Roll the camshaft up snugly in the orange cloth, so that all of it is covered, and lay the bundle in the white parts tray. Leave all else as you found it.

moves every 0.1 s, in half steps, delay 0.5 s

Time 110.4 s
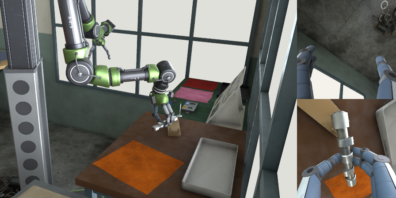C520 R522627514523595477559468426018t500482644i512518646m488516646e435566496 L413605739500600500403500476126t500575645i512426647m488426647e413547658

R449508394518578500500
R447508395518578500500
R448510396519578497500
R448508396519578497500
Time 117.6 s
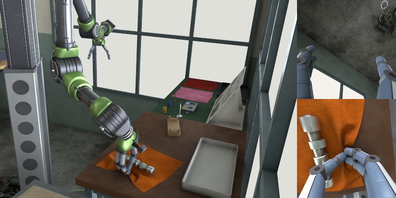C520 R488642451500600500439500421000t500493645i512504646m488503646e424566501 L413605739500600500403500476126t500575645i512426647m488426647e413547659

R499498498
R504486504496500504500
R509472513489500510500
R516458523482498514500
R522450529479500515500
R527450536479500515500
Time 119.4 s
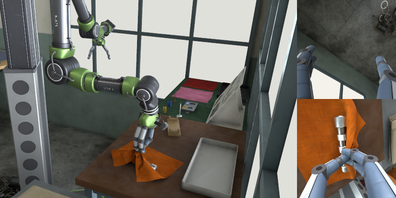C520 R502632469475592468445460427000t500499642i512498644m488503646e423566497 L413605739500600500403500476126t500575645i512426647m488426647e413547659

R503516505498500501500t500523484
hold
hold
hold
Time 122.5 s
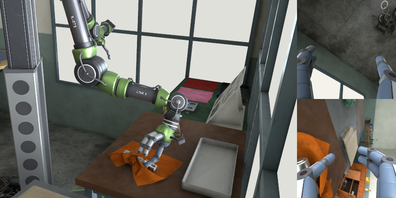C520 R505627446444539427477408469050t500466645i512533646m488533647e451564492 L413605739500600500403500476126t500575645i512426647m488426647e413547659

Rt500493501
R498508496499500503500t500492501
Rt500491500
Rt500490500
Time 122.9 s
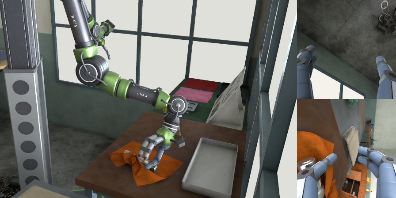C520 R506629446445540427476408469045t500471645i512533646m488533647e451563492 L413605739500600500403500476126t500575645i512426647m488426647e413547658

R496504497t500489500
R497490499t500488501
R497474499500500500500t500487501
R493464504510500493500
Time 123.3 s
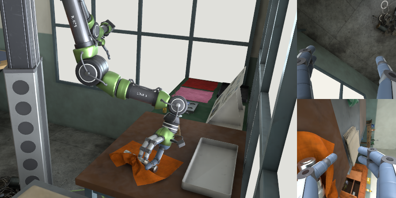C520 R506629446445540427476408468045t500471645i512533646m488533647e451563492 L413605739500600500403500476126t500575645i512426647m488426647e413547658

R488460508523500484500t500495500
R476464514541502470500t500504500
R471472519553502459500t500507500
R468482521563500452500
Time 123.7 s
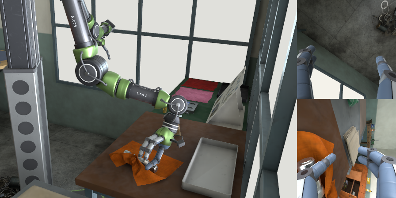C520 R506628446445540427476409468053t500463646i512533646m488533647e451564492 L413605739500600500403500476126t500575645i512426647m488426647e413547658

R469490523566500449500t500504500
R469498523568500448500
R470504524567500450500
R474506520556500456500
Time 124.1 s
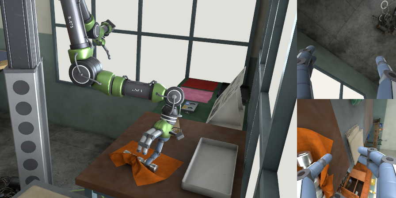C520 R504623448451558436465419453054t500462646i512533646m488533647e441565493 L413605739500600500403500476126t500575645i512426647m488426647e413547659

R480506517545500464500
hold
R493502504514500488500
hold
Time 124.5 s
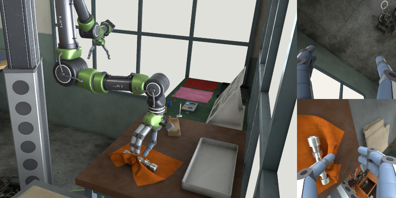C520 R499623453470587462448451430050t500466646i512533646m488533647e428566496 L413605739500600500403500476126t500575645i512426647m488426647e413547659

hold
hold
hold
hold
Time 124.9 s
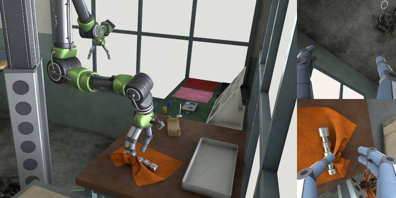C520 R497624456485597479442474423050t500466646i512533646m488533647e423566499 L413605739500600500403500476126t500575645i512426647m488426647e413547659

hold
R496502497
hold
hold
hold
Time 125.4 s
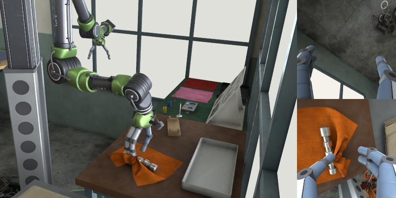C520 R497624456485597480442475423050t500466646i512533646m488533647e423566499 L413605739500600500403500476126t500575645i512426647m488426647e413547659

hold
R479510499502488499500t500506500i500492501m500495500
R458518501504476498500i500490501
R434528502505462497500t500506500i500495500m500495500
R420534502505456497500t500506500i500496500m500495500
R416540502505452497500m500495500
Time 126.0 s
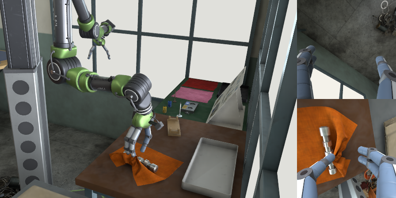C520 R497624455485597480442475423050t500466646i512533646m488533647e423566499 L413605739500600500403500476126t500575645i512426647m488426647e413547659

R420544505506452499500t500504498i500495499m500497499
R437550505506462499500t500510497i500491498m500493498
R460554505504474500500t500501500i500500499m500498500
R479554504t500498501i500502500m500500501
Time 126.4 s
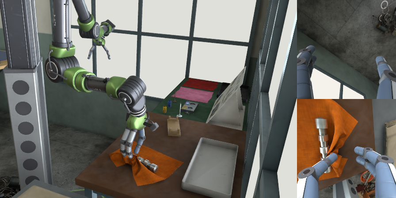C520 R490628456489597480454477414036t500473646i512525647m488527647e418565503 L413605739500600500403500476126t500575645i512426647m488426647e413547659

R492550502i500504501
R491536500
R487520497
R476508497
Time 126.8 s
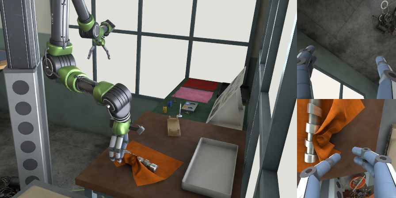C520 R479635457494598481473480406023t500480644i512519646m488521646e415564508 L413605739500600500403500476126t500575645i512426647m488426647e413547659

R464506496
R454504494t500498501
R447504493t500497501
R445504492
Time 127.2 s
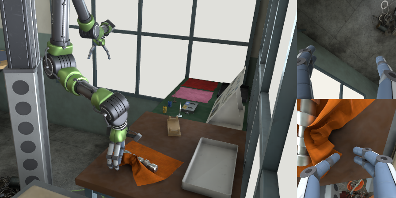C520 R478641457495598481476480405029t500477645i512523647m488523647e415564508 L413605739500600500403500476126t500575645i512426647m488426647e413547659

R445504492t500496501
R447504493
R452502493
R463490494t500496502
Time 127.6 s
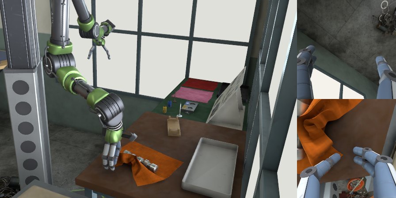C520 R473641457495598481476481405028t500478645i512523647m488523647e414563511 L413605739500600500403500476126t500575645i512426647m488426647e413547659

R476476497
R495464503503500501500
R513460509506502499500t500501500
R531462518512504496500t500502499
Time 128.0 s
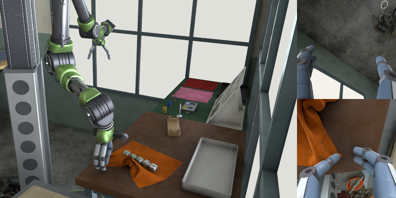C520 R465641456495598481476481405029t500477645i512523647m488523647e414562516 L413605739500600500403500476126t500575645i512426647m488426647e413547658

R545468522515506495500
R548474525518508495500t500502499
R542482521516506496500
R530488514
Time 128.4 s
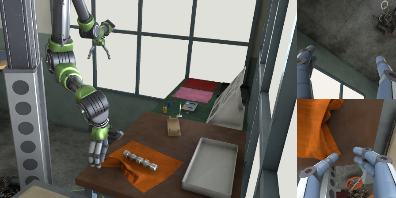C520 R463637456495598482476482405032t500473647i512523647m488523647e413562518 L413605739500600500403500476126t500575645i512426647m488426647e413547658

hold
hold
hold
hold
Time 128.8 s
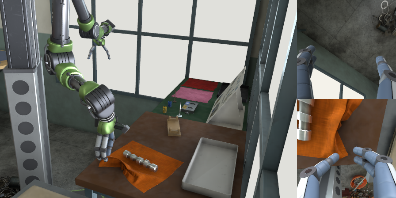C520 R470632460497599490472489405030t500476645i512523647m488523647e413563515 L413605739500600500403500476126t500575645i512426647m488426647e413547659

hold
hold
hold
hold
hold
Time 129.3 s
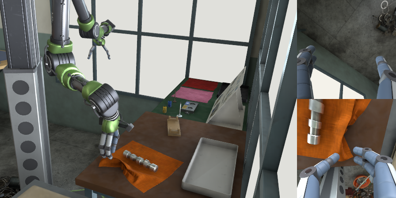C520 R472631461497600493471492405030t500476645i512523647m488523647e414563513 L413605739500600500403500476126t500575645i512426647m488426647e413547659

R489508505504494498500t500503499i500498499m500498499
R479516511505488497500t500512496i500490497m500490497
R472530516510484497500t500503499i500498499m500497499
R473540514510484497500t500511496i500491497m500490497
R482546509510488497500t500496502i500503501m500503501
R488546504508494498500t500504500i500496500m500496500
R496538500506498499500t500494503i500504502m500504502
R497530499
